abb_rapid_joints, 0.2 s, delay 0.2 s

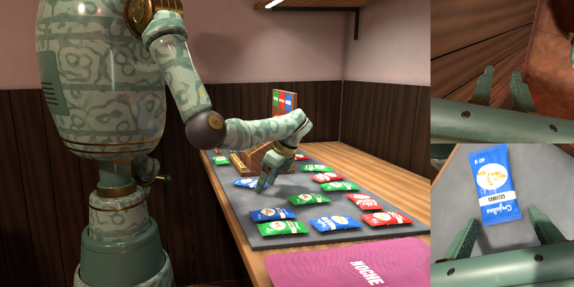R joints 0 31 5 93 98 -122 -65, 317 -349 828, -12 41 -91, 96 28 0, 74. L joints 5 16 -67 70 17 -103 65, 205 230 646, 16 58 -80, -57 -61 -56, 26. Torso joints 424. Base. Camera -414 -1008 1179, 62 75 -22, 77 -64 -2
T_ROB_R: MoveAbsJ [-0.3,31.4,4.6,92.5,97.5,-121.8,-65.1], vmax, fine, tool0;
T_ROB_R: g_MoveTo 74.4;
T_ROB_L: MoveAbsJ [5.4,16.1,-66.9,69.5,17.1,-102.7,64.8], vmax, fine, tool0;
T_ROB_L: g_MoveTo 26.2;
Set_torso [424.4];
Set_base [0.0,0.0,0.0];

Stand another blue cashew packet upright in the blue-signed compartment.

T_ROB_R: MoveAbsJ [-0.3,31.3,4.6,92.6,97.3,-121.7,-65.1], vmax, fine, tool0;
T_ROB_R: g_MoveTo 51.4;
